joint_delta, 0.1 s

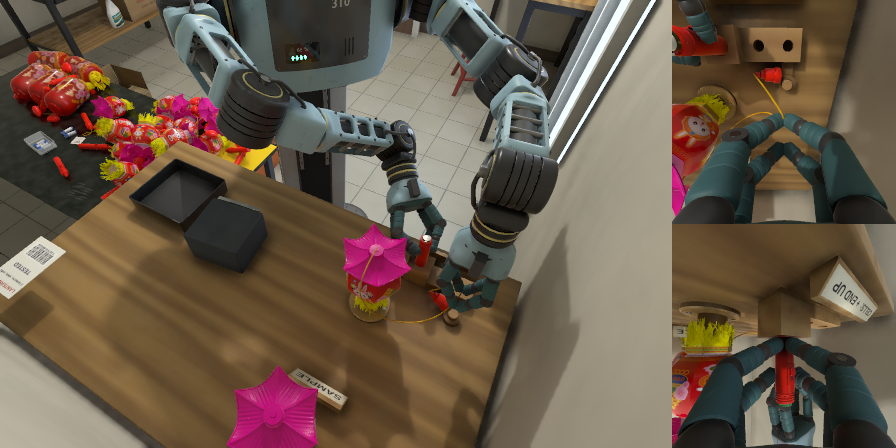R joints 85 -11 -121 92 25 -91 34, 488 95 874, 89 -3 -45, 4 100 0, 1, tips 19 -8 131, 19 9 130, -19 15 131, -19 -14 130. L joints 75 15 -63 58 -114 91 82, 620 97 930, 12 -12 -99, 70 71 0, 0, tips 19 5 132, 19 -6 133, -19 -5 132, -19 5 132. Torso joints 672. Base. Camera 849 -162 1465, -61 15 -78, 26 97 -1

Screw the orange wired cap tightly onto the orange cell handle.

R499499497496495501503499t500533476i500457460m500455462r500543466 L521497506498505520516501t500487494i500521489m500520489r500480490 B500500500
